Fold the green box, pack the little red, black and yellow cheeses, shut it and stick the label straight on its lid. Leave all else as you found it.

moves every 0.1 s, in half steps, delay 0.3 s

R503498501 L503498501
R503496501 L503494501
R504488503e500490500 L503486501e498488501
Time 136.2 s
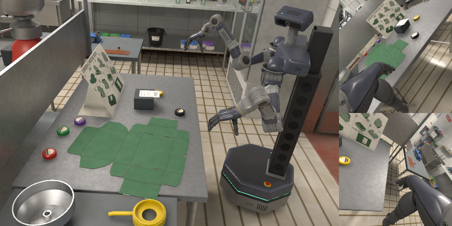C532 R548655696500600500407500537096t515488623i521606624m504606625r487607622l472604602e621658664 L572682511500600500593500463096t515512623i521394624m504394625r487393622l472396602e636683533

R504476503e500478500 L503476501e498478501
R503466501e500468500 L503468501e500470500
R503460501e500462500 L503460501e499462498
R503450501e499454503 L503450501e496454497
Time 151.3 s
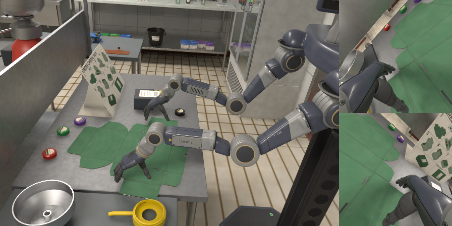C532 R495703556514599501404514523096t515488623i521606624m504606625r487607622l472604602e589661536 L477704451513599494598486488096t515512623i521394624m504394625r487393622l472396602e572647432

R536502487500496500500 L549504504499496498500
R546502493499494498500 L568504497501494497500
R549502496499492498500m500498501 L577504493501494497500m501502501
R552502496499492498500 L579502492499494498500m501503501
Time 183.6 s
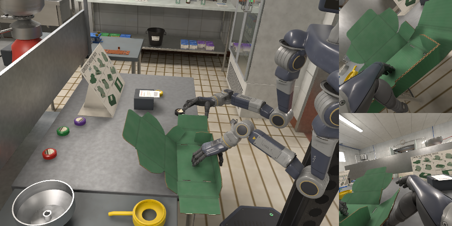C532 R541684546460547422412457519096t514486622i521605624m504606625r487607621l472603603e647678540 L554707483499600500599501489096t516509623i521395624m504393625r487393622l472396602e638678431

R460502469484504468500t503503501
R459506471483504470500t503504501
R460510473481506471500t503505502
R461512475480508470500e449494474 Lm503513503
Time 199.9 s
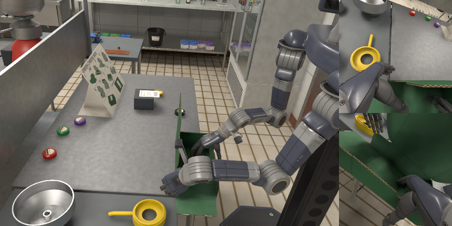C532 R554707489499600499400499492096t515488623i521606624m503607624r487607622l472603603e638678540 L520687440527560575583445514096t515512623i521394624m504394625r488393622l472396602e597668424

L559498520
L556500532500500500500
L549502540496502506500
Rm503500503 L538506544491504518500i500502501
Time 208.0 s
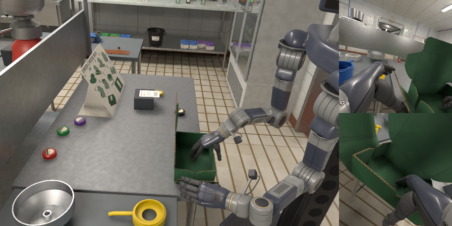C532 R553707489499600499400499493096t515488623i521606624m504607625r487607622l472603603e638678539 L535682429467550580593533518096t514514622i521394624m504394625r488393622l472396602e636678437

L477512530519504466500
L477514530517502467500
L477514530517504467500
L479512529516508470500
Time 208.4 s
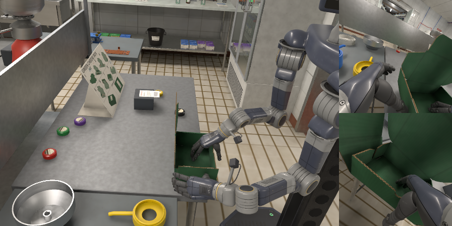C532 R553706489499600499400499493096t515488623i521606624m504607625r487607622l472603603e638678539 L529683437483547587598505517096t515512623i521394624m504394625r488393622l472396602e629678434

L481512530513512473500
L485512532513520478500
L490512534512528483500
L492510533511530486500e450486476
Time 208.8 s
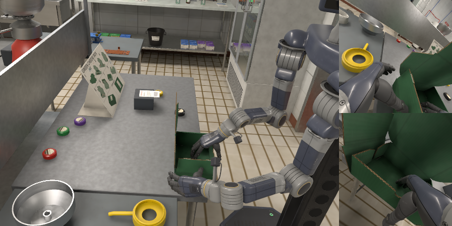C532 R553706489499600499400499493096t515488623i521606624m504606626r487607622l472603603e638678539 L526685444498538593597480510096t515512623i521394624m504394625r488393622l472396602e622677432

Rm503505500 L494508532512532487500
L499508530513532489500
L503506528513530491500
L502504517509518496500
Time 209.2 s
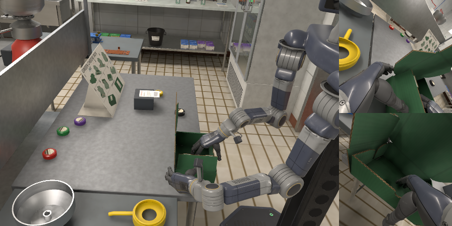C532 R553706489499600499400499493096t515488623i521606624m504606626r487607622l472603603e638678539 L525687451523527593593467487096t516512623i521394624m504394625r488393622l472396602e611675427

L501502506502506499500
Rm503505501
hold
L499502503499496498500t500501500r500502501
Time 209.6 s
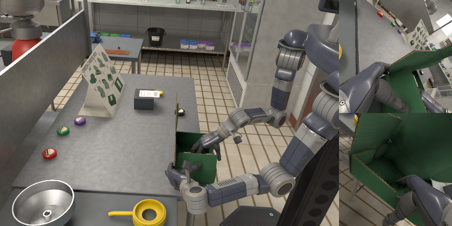C532 R553707489499600499400499493096t515488623i521606624m504606625r487607622l472603603e638678539 L526687455541519590588464468096t516511623i521394624m504394625r488392621l472396602e602671424

L499504507496486497500
L501504511496474496500t499500500
L503508514493468499500r500502500
L505512515491470504500
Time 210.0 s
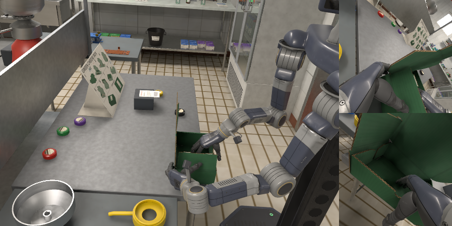C532 R553707489499600499400499493096t515488623i521606624m504606625r487607622l472603603e638678539 L526687455538519590588464470096t516512623i521394624m504393625r488392621l472396602e602671425

L508516516490474512500
L511522517489478519500
L513528512490486525500
Rm503505502 L513530507494492528500t496499500r499500500
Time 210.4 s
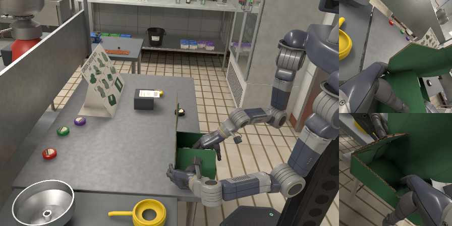C532 R553707489499600499400499493096t515488623i521606624m504606625r487607622l472603603e638678539 L526689458515526595594465495096t517513623i521394624m504394625r488394622l472396602e617677431

L507522505496496518500t493500499
L504512503499498507500t491501499r500499500
Lt491502499
Lt491502499i500502501
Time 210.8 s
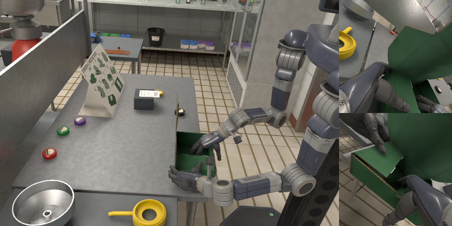C532 R553707489499600499400499493096t515488623i521606624m504606625r487607622l472603603e638678539 L528694460503532595598480503096t521510624i521394624m504394625r487394622l472396602e625678433

Lt491502498
Rm503505500 Li500503501
Lt492501498i500504501
Li500504501
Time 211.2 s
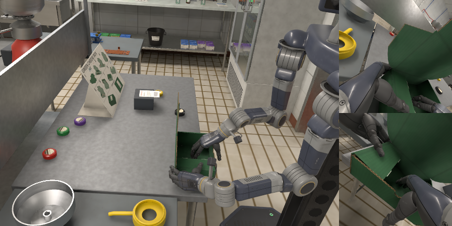C532 R553706489499600499400499493096t515488623i521606624m504606626r487607622l472603603e638678539 L528694460502531595598482504096t517512623i521392623m504394625r488393621l472396602e627678434

Lt495502499i500504501
R501524502 Lt496501499i500504501
R505510502 Li499506502
R509488500499500489500 Li499506502
R507462487494500501500m502503500 Lt497500499i499507502
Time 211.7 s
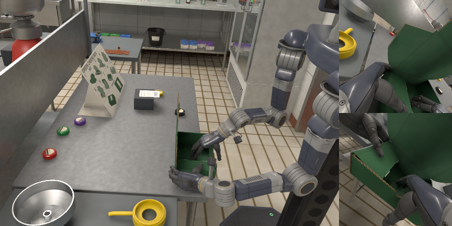C532 R553707489499600499400499493096t515488623i521606624m504607625r487607622l472603603e638678539 L528694460502531595598482504096t515512622i521394624m504394625r488393621l472396602e627678434

R503436474488502517500m499498500 Lt494498500i499507502
R504428467487502527500m498496500 L504502500t495497500i499506501
R504430462487502531500m498496500 Lt497496500i499506501
R497452445488502526500 Lt497495501
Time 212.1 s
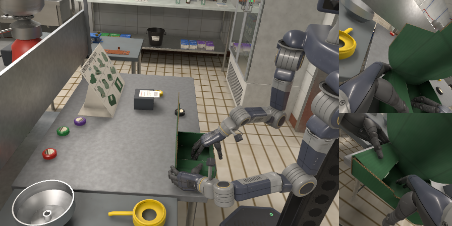C532 R554703488499600498400499493096t515488623i521606624m507611626r487607622l472603603e638679539 L528694460502531595598481504096t516514622i521399625m504394625r488393621l472396602e627678434

R491480424492502515500 Lt496495501i500504501
R489512438494496505500 Lt497495502i500504501
R494538470495490498500 Lt496494501i500505501
R497546495494484492500 L498496496503512496500t495494501
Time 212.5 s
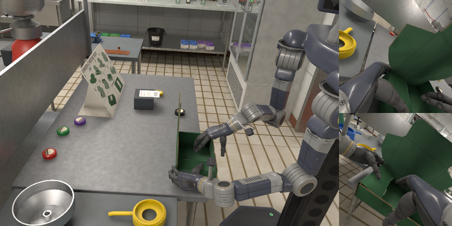C532 R553688476477597488403477496096t515488623i521606624m505607626r487607622l472603603e636678536 L528694460502531595598481504096t517514621i520403626m504394625r488393621l472396602e627678434

R499540507491480491500 L493488490507524487500t495494501i500504501
R499526507492486493500 L488486486511530486500
Rm499499500 L490486485511532490500t503502501
R501506502 L494490487506534499500t504504500i500491498
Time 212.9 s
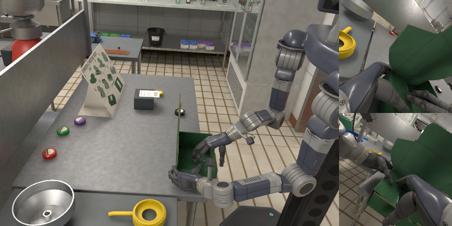C532 R551695469480596483403478490096t515488623i521606624m505607626r487607622l472603603e636678537 L528694460506530595598480500096t516511622i520405626m504394625r488393621l472396602e625678433

Ri500498501 L496496491504534507500t502504500i500489498
L496500496502534513500t499502500i500489498
L495502498502532517500t499501500i500494498
Ri500498501 L496504500503526523500
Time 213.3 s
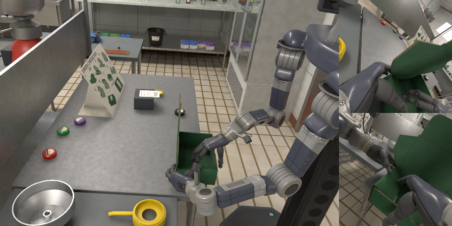C532 R551698469484596478403480485096t515488623i521607624m504606625r487607622l472603603e637678539 L527691456531523592593474475095t515510623i521406627m504394625r488393621l472396602e608674427

L496508504503522528500
L496510509503518532500
Ri500498501 L496510511504516534500
L496512515507512532500
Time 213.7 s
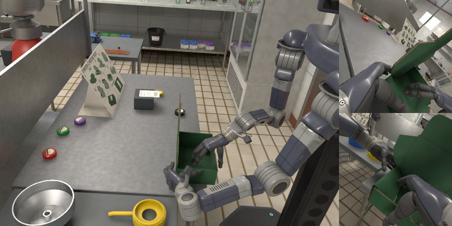C532 R551698469484596478403480485096t515488623i521607624m504606625r487607622l472603603e637678539 L526692455549526583587487453096t515512623i521398625m504394625r488393621l472396602e596668423

L496512520512506532500
L498508514509502522500
hold
hold
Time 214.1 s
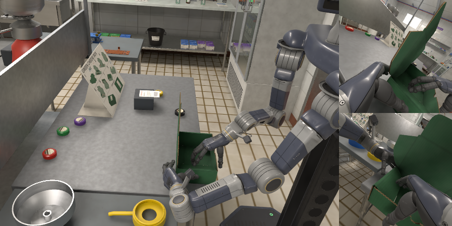C532 R551698469484596478403480485096t515488623i521606624m504606625r487607622l472603603e637678539 L525695457552535578581509442096t515512623i520398625m504394625r488393621l472396602e590663422

hold
Ri499497501
L503500501
L505498502
hold
L503498501
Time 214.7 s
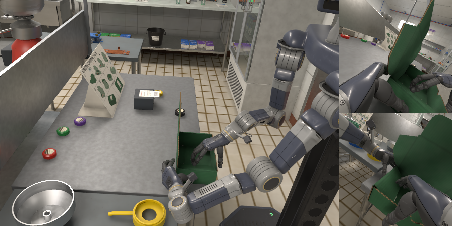C532 R551698469484596478403480485096t515488623i521606624m504606625r487607622l472603603e637678539 L524696459549537579579520442096t515512623i520398625m504394625r488393621l472396602e589663422

hold
hold
R505518497498494492500 L505498502
R507534492496490487500 L509498504
R504540489494488487500i500496502 L509500504500502504500
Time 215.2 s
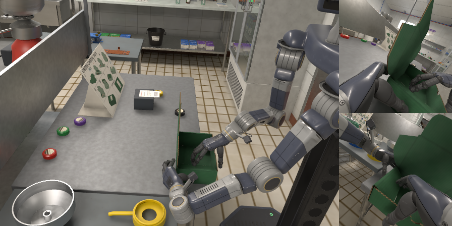C532 R551698469484596478403480485096t515488623i521606624m504606625r487607622l472603603e637678539 L525696459549537579579519442096t515512623i520398625m504394625r488393621l472396602e590663422

R502536486494488492500i501495502 L504504504502502508500
R502524481496490496500 L501504506504500509500
R503512479497492499500i502498501 L502504508504498509500
R504510476499496503500 L504504512502498508500
